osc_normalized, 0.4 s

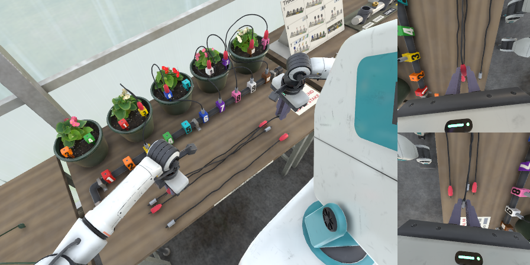R 391 -361 107, 7 -8 -99, 98 -18 8, 13. L 441 141 105, 12 10 -99, -99 -11 -13, 17. Base. Camera 133 165 813, 49 -28 -83, -63 -77 -12

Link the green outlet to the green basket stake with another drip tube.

[0.313, 0.464, 0.304, 0.371, -0.143, -0.117, 1.00, 0.338, 0.134, 0.378, -0.351, -0.199, 0.222, 1.00, 0.000, 0.000, 0.000]
